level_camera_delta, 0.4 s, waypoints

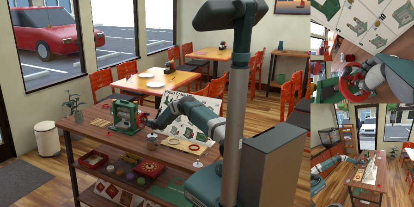R -92 782 1701, -79 -2 62, 39 76 53, 21, tips 15 29 124, 23 65 125, 7 65 125. Base. Camera 878, -1 36 93, 100 2 0

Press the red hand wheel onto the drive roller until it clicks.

R499499501501500500485t503522493i499485495m500492497 B500500500
